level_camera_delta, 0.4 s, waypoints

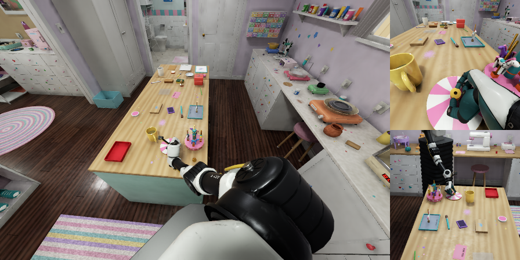R -190 784 588, -51 82 26, 44 0 90, 13, tips 18 27 107, 18 65 107, 6 45 63, -10 43 56, -22 42 51. Base. Head -44 47. Camera 804, 0 73 69, 100 0 0

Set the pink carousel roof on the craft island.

R500501500500500500508t499494501i500506500m500500500r500500500l501500500 B500500500
